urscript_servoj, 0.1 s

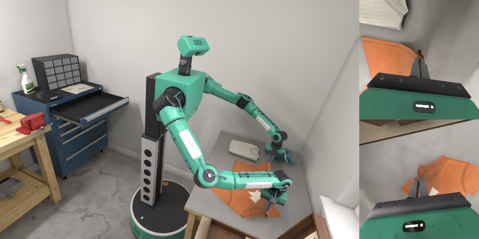R joints 50 24 -52 67 50 -91 -60, 696 -219 905, 0 0 -100, -100 -1 0, 5. L joints 69 29 -89 65 77 -74 -53, 703 224 905, -1 0 -100, 100 0 -1, 4. Torso joints 791. Base. Camera 461 -1053 1740, -31 83 -47, 91 40 10
servoj([0.8796, 0.4108, -0.9148, 1.1675, 0.8707, -1.5870, -1.0427]) # right
rq_move(243) # right
servoj([1.2033, 0.5009, -1.5500, 1.1292, 1.3401, -1.2987, -0.9169]) # left
rq_move(247) # left
set_torso([0.791])
set_base([0.000, 0.000, 0.0000])

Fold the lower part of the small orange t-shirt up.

servoj([0.8801, 0.4123, -0.9244, 1.1621, 0.8753, -1.5761, -1.0423]) # right
rq_move(239) # right
servoj([1.2002, 0.4996, -1.5541, 1.1253, 1.3398, -1.2920, -0.9176]) # left
rq_move(255) # left
set_torso([0.810])
set_base([0.000, 0.000, 0.0001])
